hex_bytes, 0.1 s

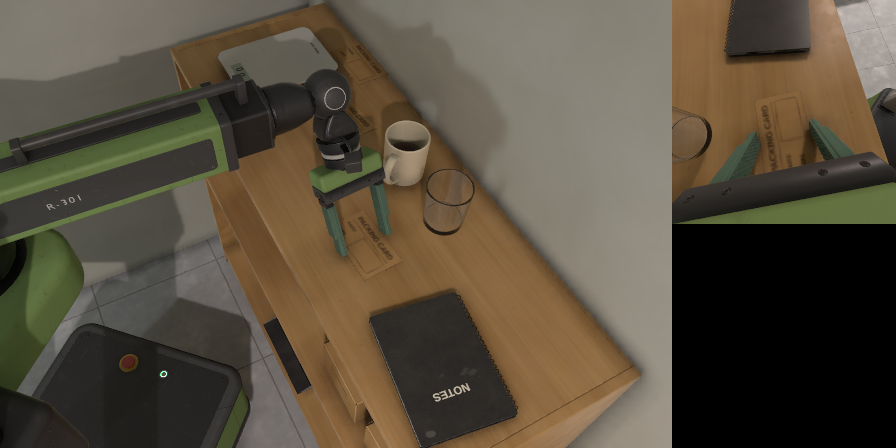R 50 842 591, 24 88 -40, -86 0 -51, 76. Camera 859, 0 81 59, 100 -1 0

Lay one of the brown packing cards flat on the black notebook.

8588027CF7FE89A821566
